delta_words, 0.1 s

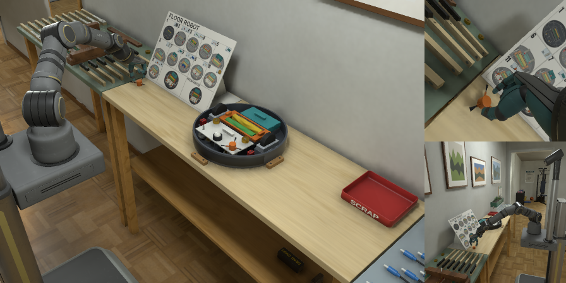R -305 884 1676, 0 100 0, 76 0 65, 23, tips 13 15 104, 13 64 106, 5 36 62. Base. Camera 922, 0 59 81, 100 -1 0

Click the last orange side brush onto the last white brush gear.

R left 1 down 12 tipaway 0 open 1t500500500i500500500m500500500 B500500500
